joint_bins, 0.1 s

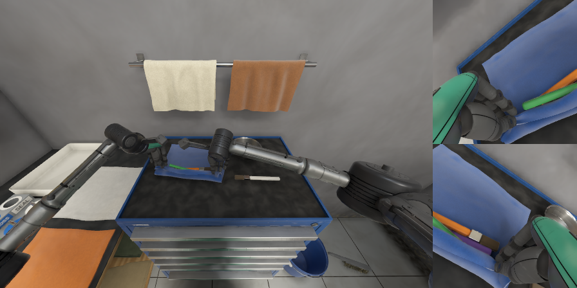R joints 68 25 -77 103 37 -86 80, 487 12 155, -5 9 -99, 100 -8 -6, 0, tips 14 39 126, 19 50 125, 4 50 125, -12 47 122, -28 49 110. L joints 31 43 -26 108 42 -80 28, 514 218 156, -7 -7 -100, -99 10 6, 0, tips 17 -40 125, 24 -53 126, 5 -51 125, -12 -46 122, -27 -49 109. Torso joints 359. Base. Head 0 36. Camera 100 0 578, 79 0 -61, 0 -100 0

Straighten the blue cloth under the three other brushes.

128 127 128 126 129 128 127 0 128 128 128 128 128 128 128 128 128 128 128 128 128 128 128 129 127 128 126 129 128 127 1 128 128 128 128 128 128 128 128 128 128 128 128 128 128 128 128 128 128 128 128 128
